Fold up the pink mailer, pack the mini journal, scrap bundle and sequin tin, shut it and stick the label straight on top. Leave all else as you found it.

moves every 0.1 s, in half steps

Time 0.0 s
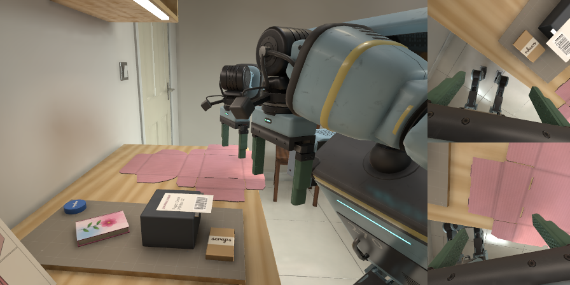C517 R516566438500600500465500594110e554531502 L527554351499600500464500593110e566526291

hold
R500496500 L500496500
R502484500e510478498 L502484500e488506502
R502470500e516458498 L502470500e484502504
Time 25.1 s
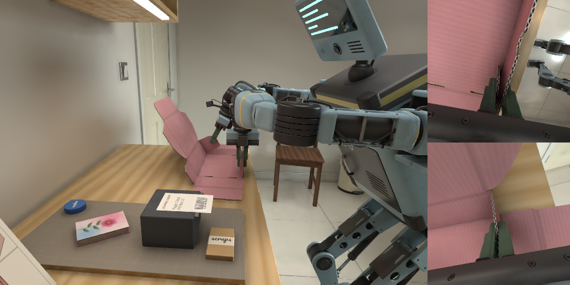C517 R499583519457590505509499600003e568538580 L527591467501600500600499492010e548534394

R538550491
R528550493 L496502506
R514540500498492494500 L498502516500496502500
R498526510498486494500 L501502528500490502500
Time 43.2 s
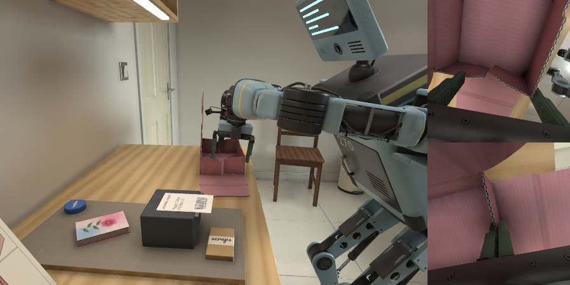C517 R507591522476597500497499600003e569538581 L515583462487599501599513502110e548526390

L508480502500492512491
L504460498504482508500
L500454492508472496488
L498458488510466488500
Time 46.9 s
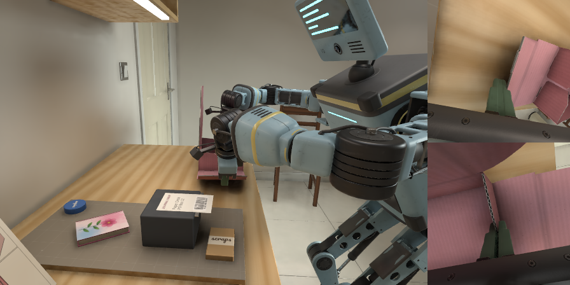C517 R506591523475597494499506600003e572539583 L510589427498591541497458591000e561539348

R502518496498498498500 L499446566492500498500
R502520496504498498500 L499450570486500500526
R502520496508498498500 L501456570478500500500
R502520496508498498500 L505462566472500499523
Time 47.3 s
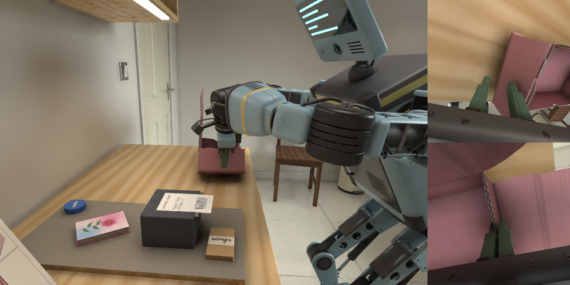C517 R506591523475597498499502600003e571539582 L510577442499595533497467594030e554530362

L511468560468500499500
R502518498500498498500 L517474554468500497513
R502514498e500496500 L521476550468502495500
R502510498 L521478550470502491500
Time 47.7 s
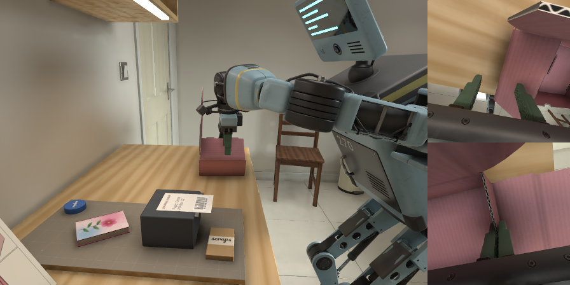C517 R506591523475597500498500600003e570538582 L512570454500599510497490599057e550521382

R502504498 L523488548480502486500
R502500498 L523506546490502480500e501500568
R500498498 L519522538496500478500
L519534530498500478505
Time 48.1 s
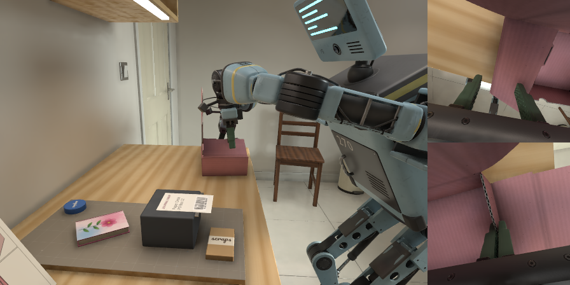C517 R507591523476597500497500600003e570538582 L517570463513599500497500600057e550520398

L520544522500502476500
L518550518503502474500
L518552512503500474500
L518554504501500472480
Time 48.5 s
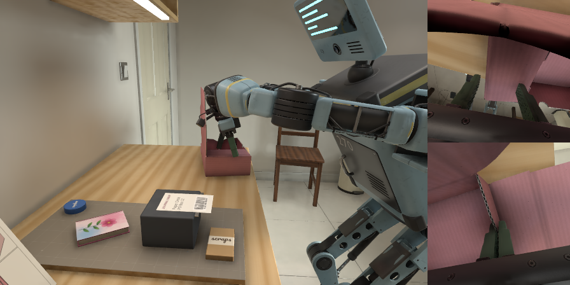C517 R507591523476597499496500600003e570538582 L520580467530595501497500600062e549529404

L516552492501502474500
L512550484500502476473
L506550486500500484500
L504550492500500492500
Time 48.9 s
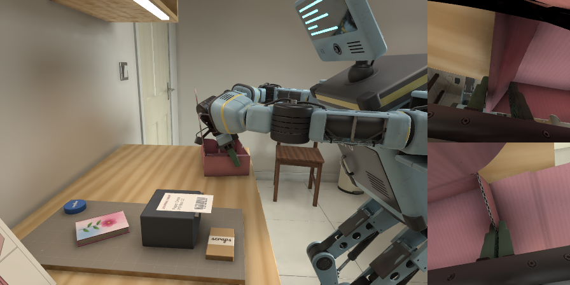C517 R507590523476597499497500600003e570538582 L523589465545589502497500600033e549537407

L502530490
L500508488500500498487
L498496488
L500494490
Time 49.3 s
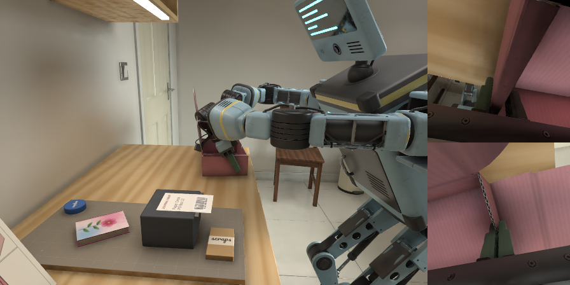C517 R506590523477597499497500600003e570538581 L523593463547588502497500600021e548540405

hold
hold
hold
L500500498498500500489
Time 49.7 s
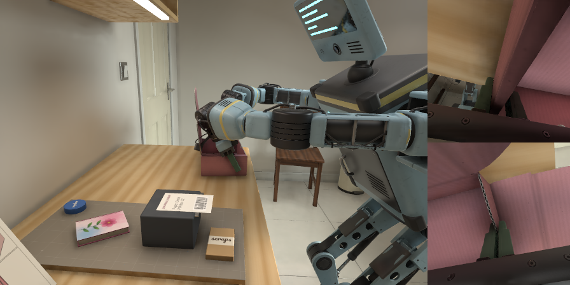C517 R506590522477597499497500600003e570538581 L523592462547588502497500600020e548539404

hold
hold
L500500502500502500497
hold
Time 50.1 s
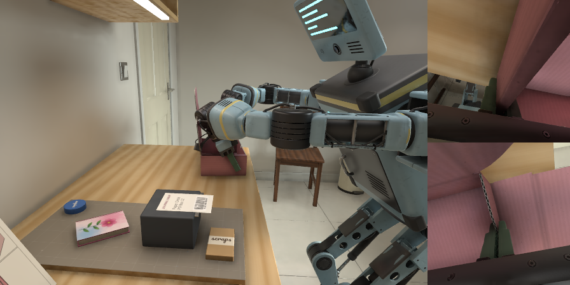C517 R506590523477597499497500600003e570538582 L523592462547588501497501600009e548539404

L502500502
Le500492500
hold
hold
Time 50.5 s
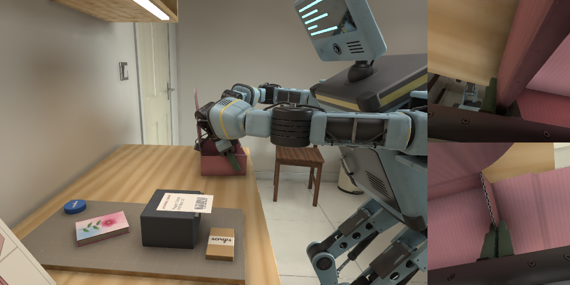C517 R506590523477597499497500600003e570538582 L523592462547588501497501600009e548538405

hold
R500500500500500502510
hold
hold
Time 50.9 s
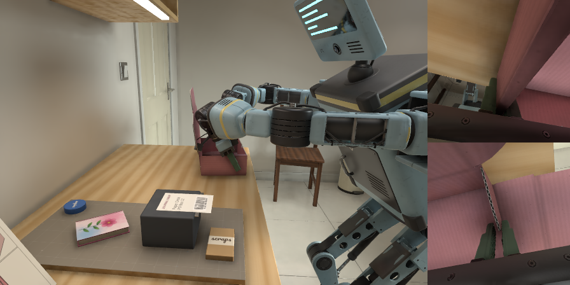C517 R506590523476597499497500600013e570538582 L523592462547588501497501600009e548538405

L500500500502500500500
R504480500498500496513 L500504500
R508444502494500488500 L500512500
R510426518488500484500 L500520500
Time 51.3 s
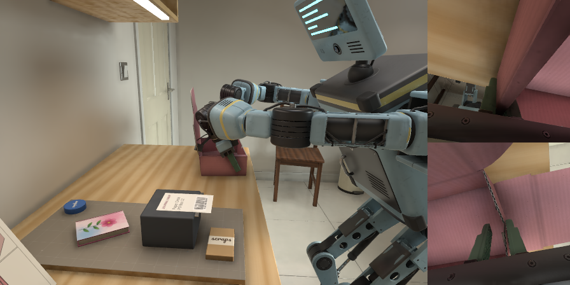C517 R508583523481598496497503600026e570536582 L523593462546589501497500600009e548539404

R507438542484498484500 L500526498
R501464570482498486492 L500536498
R494492592480498486500 L500546500
R490510602480498488479 L500546500
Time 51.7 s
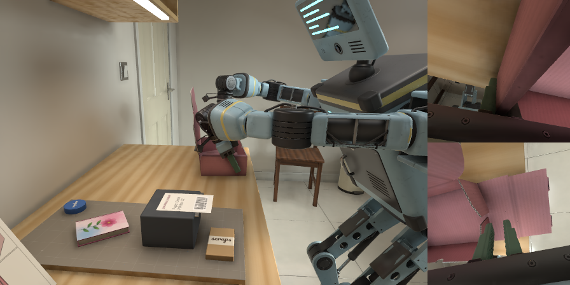C517 R509576536491598484497516599018e577535587 L523593462546589502497500600009e549539405

R488516608480498490500e538506525
R486516608480498490500 L500542498500502496508
R486518606480498490500
R490534588484498492500
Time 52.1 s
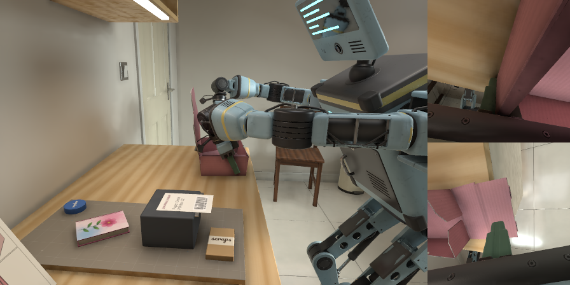C517 R507580561499595467497533594000e583537591 L522595462542591501497500600010e548539404

R491554558488500494500
R493568530494500496500
R494574512498500500500 L506530498
R494560504498500500500 L506530498500500486500
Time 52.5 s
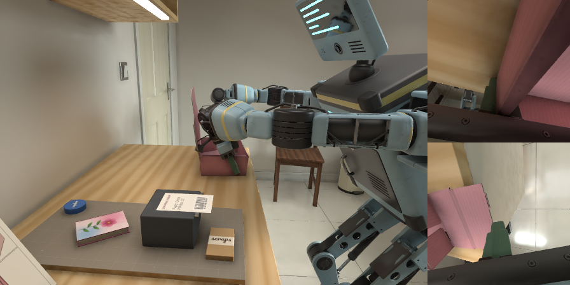C517 R507592567501593463497537593000e583541591 L522595462541591501497500600010e548539403

R496530502
R496508500
hold
hold
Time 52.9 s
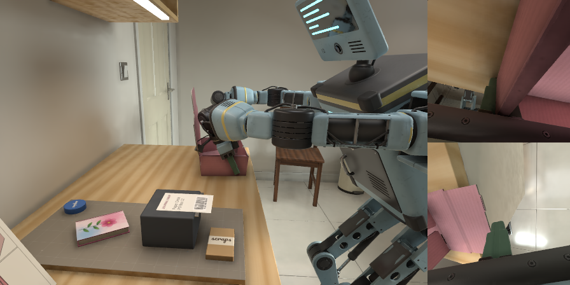C517 R507595567501593462498538593000e583543591 L522595462541591501497500600010e548539403

hold
hold
R492504500
hold
hold
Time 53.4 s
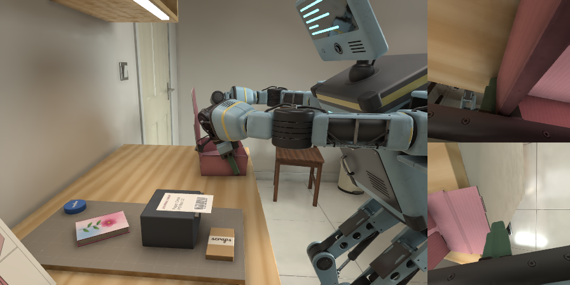C517 R506595567501593462498538593000e582543590 L522595462541591501497500600010e548539403

R496502502
hold
L508526500
R500502500 L512518502
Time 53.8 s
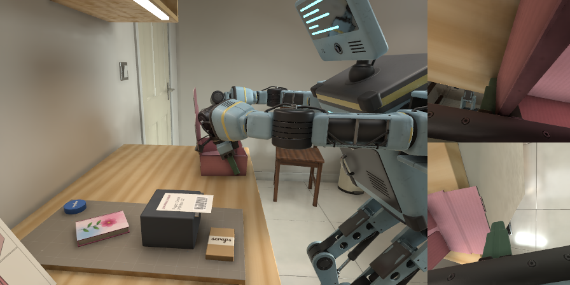C517 R506595567501593463498538593000e582543590 L522595462541591501497500600010e548539403

R504502500 L516508502
R504502502 L516506502506500486500
L514508502510500488500
L510510500512502490500
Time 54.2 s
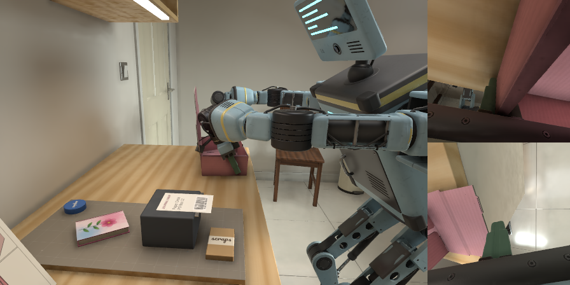C517 R507595568501593463498538593000e583543591 L523595463543590504497497600010e548540401

R500500494 L508510498512502490500
R501498474498500500500 L508510500508502490500
R501492454494500500500e500494500
R501476452494500500500
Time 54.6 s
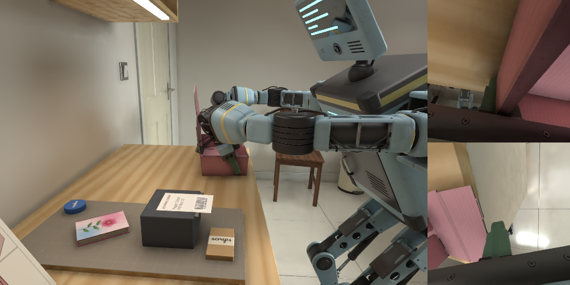C517 R507595562501592461498539592000e583542591 L523595463543590509497492600010e548541398

R501458458494500500500 L508510500502502490500
R499446448496498500500
R499444440500498500513 L506510504504500490500
R501446434506498500500 L506510504500498490500
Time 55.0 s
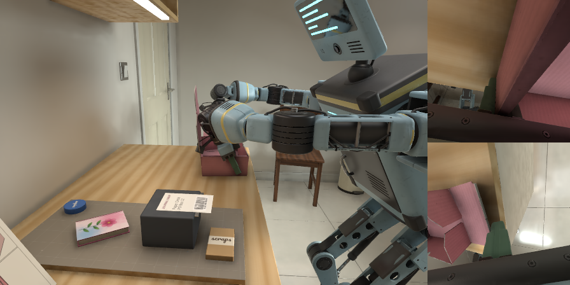C517 R508584553501591459497541591000e582540590 L523595462543590507498493600011e548540399

R503448432514500500530 L506510504496500490500
R505456434522500500500e470476481 L506510504492500490500
R509464436526500501523e466470477 L506510504492500490500
R513470444530500499500 L506510504494500490500
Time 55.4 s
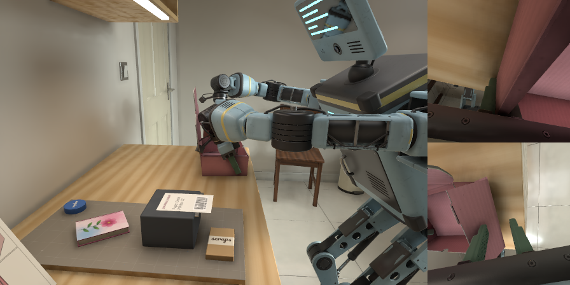C517 R509574539500596473497527596044e577535587 L523595462543590502497499600010e548540402

R517474450532500499513
R521476452532498497500
R523480454528498495500
R523492456520498486500
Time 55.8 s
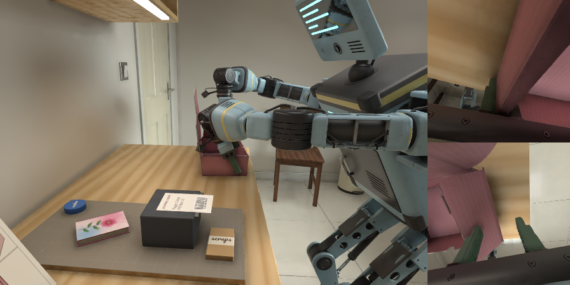C517 R513568529502600496497504600057e569529580 L523595462543590501497500600010e548539403

R523506458510500480500
R521524464504500478500
R519538472500500476505
R518546480500500476500e480510480
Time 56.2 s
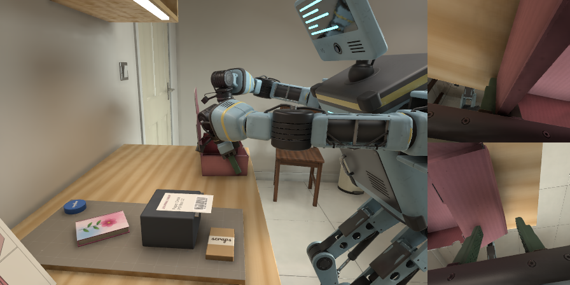C517 R518572521517598501497499600061e562530574 L523595462543590501497500600010e548539403

R516548486501500474500e482516482
R516550492501498474500e482522482
R516554498501498472480e484528484
R512548508501500474500e488516486 Le502506510
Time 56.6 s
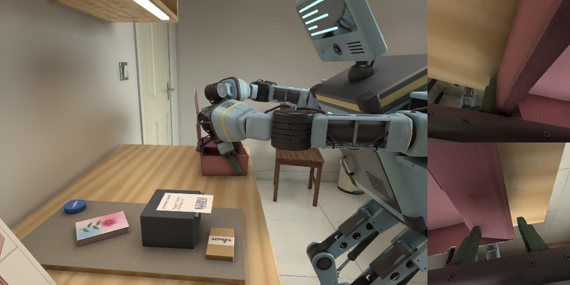C517 R521582519536593501497500600060e559534570 L523595462543590501497500600010e548540403

R510548516500500476474e490508488
R504548516500500486500e492508492
R502550510500500492500
R500526510
